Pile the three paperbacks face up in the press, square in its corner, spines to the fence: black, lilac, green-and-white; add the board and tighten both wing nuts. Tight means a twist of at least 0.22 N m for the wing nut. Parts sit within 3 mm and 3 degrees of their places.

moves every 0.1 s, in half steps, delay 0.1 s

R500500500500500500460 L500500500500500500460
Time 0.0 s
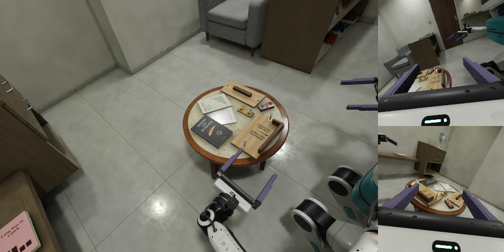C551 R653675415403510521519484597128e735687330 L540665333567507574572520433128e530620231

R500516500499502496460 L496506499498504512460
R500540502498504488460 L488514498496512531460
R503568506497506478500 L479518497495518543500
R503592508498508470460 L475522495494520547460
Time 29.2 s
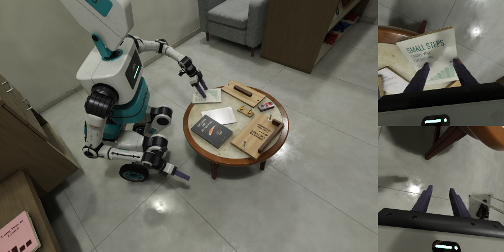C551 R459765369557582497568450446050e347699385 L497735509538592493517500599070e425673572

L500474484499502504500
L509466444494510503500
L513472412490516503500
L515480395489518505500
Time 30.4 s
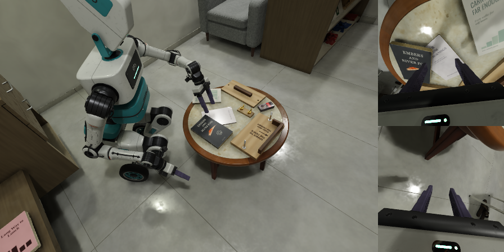C551 R459765369557582497568450446050e347699385 L502722457526592472547513587082e450680540

L511486398509526491500e537484411
L513490399512526486500e532480405
L514494407514524484500
L512508436510518487500e519476445
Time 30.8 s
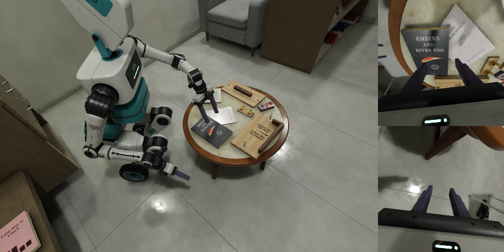C551 R459765369557582497568450446050e347700385 L504719435526592473564504576082e459676520

L506522467505510493500e511482478
L503518490e504492499
hold
hold
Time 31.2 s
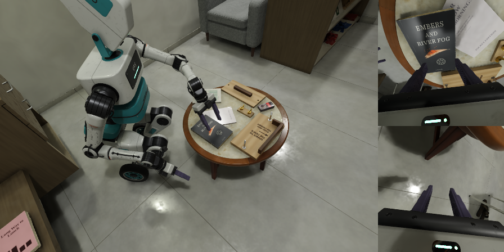C551 R459765369557582497568450446050e347700385 L506722425530592475571496570082e462672512

L500522500
L500540500
L500544500
L498536500e497506504
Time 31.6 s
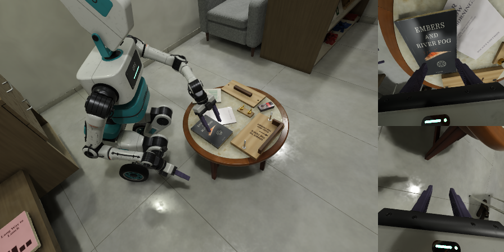C551 R459765369557582497568450446050e347700385 L506726425529592475571497571082e461673512

L494528503e501498510
L489518509500498500500e502498514
L471510522502496502500
L450506537504492501500
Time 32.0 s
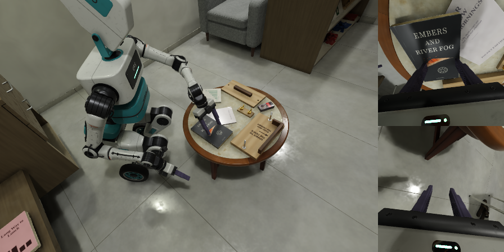C551 R459765369557582497568450446050e347700385 L505732426530592475570496571082e461674514

L439506546502492504500
L439506546498492502500
L441508544498492496500
L441510544497492490500
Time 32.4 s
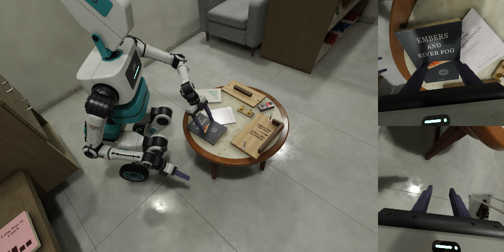C551 R459765369557582497568450446050e347700385 L494731434532592476566497575082e458676524

L439512546499492494500e470524546
L437512546502492502500e471520538
L438514548503492506500e474516534
L440514548503490506500e476514533
